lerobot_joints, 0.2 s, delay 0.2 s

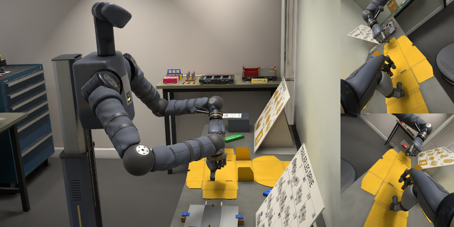R joints 42 50 -60 102 96 -55 -56, 448 -127 42, 1 15 -99, 3 99 15, 28, tips 16 18 107, 16 77 108, 6 44 74, -10 40 66, -21 39 60. L joints 24 36 -29 98 83 -79 -62, 455 142 42, 0 -15 -99, 2 99 -15, 28, tips 16 -17 106, 16 -77 108, 6 -44 74, -10 -40 66, -21 -39 60. Torso joints 713. Base. Camera 447 -1646 736, -9 96 -28, 100 8 -6
{"right_j1.pos": 41.6, "right_j2.pos": 49.6, "right_j3.pos": -60.4, "right_j4.pos": 101.6, "right_j5.pos": 95.6, "right_j6.pos": -55.4, "right_j7.pos": -56.2, "right_grip.pos": 29, "right_thumb_x.pos": 16.4, "right_thumb_y.pos": 17.5, "right_thumb_z.pos": 106.9, "right_index_x.pos": 16.5, "right_index_y.pos": 76.6, "right_index_z.pos": 107.9, "right_middle_x.pos": 6.0, "right_middle_y.pos": 43.6, "right_middle_z.pos": 74.0, "right_ring_x.pos": -9.6, "right_ring_y.pos": 40.4, "right_ring_z.pos": 66.2, "right_little_x.pos": -21.2, "right_little_y.pos": 39.2, "right_little_z.pos": 59.9, "left_j1.pos": 24.3, "left_j2.pos": 36.0, "left_j3.pos": -29.5, "left_j4.pos": 98.0, "left_j5.pos": 83.2, "left_j6.pos": -79.0, "left_j7.pos": -62.4, "left_grip.pos": 29, "left_thumb_x.pos": 16.2, "left_thumb_y.pos": -17.5, "left_thumb_z.pos": 106.4, "left_index_x.pos": 16.5, "left_index_y.pos": -76.5, "left_index_z.pos": 107.9, "left_middle_x.pos": 6.0, "left_middle_y.pos": -43.6, "left_middle_z.pos": 74.3, "left_ring_x.pos": -9.6, "left_ring_y.pos": -40.4, "left_ring_z.pos": 66.0, "left_little_x.pos": -21.3, "left_little_y.pos": -39.3, "left_little_z.pos": 59.9, "t1.pos": 713.4, "forward.pos": 0.0, "left.pos": 0.0, "turn_left.pos": 0.0}

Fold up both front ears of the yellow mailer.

{"right_j1.pos": 34.9, "right_j2.pos": 56.5, "right_j3.pos": -64.7, "right_j4.pos": 110.4, "right_j5.pos": 89.7, "right_j6.pos": -48.0, "right_j7.pos": -53.5, "right_grip.pos": 28, "right_thumb_x.pos": 15.7, "right_thumb_y.pos": 18.1, "right_thumb_z.pos": 106.9, "right_index_x.pos": 16.0, "right_index_y.pos": 75.8, "right_index_z.pos": 107.8, "right_middle_x.pos": 6.0, "right_middle_y.pos": 43.6, "right_middle_z.pos": 74.1, "right_ring_x.pos": -9.6, "right_ring_y.pos": 39.8, "right_ring_z.pos": 65.5, "right_little_x.pos": -21.0, "right_little_y.pos": 39.2, "right_little_z.pos": 60.0, "left_j1.pos": 12.3, "left_j2.pos": 42.3, "left_j3.pos": -28.4, "left_j4.pos": 106.9, "left_j5.pos": 80.7, "left_j6.pos": -73.7, "left_j7.pos": -63.3, "left_grip.pos": 29, "left_thumb_x.pos": 16.3, "left_thumb_y.pos": -16.8, "left_thumb_z.pos": 106.4, "left_index_x.pos": 16.5, "left_index_y.pos": -76.6, "left_index_z.pos": 107.8, "left_middle_x.pos": 6.0, "left_middle_y.pos": -43.3, "left_middle_z.pos": 74.7, "left_ring_x.pos": -9.8, "left_ring_y.pos": -40.9, "left_ring_z.pos": 65.3, "left_little_x.pos": -21.0, "left_little_y.pos": -39.2, "left_little_z.pos": 59.9, "t1.pos": 713.4, "forward.pos": -0.1, "left.pos": 0.0, "turn_left.pos": 0.0}
